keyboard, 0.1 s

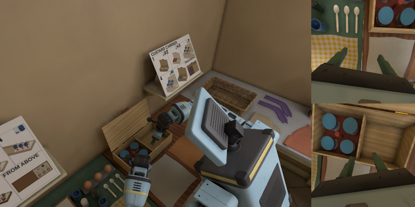R -9 996 812, -31 95 8, 30 1 96, 54. L -90 992 546, -13 98 17, 79 0 62, 91. Base. Camera 1141, 0 65 76, 100 0 0

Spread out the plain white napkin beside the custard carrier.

R> d19 f3 s4 k1 e3 l2
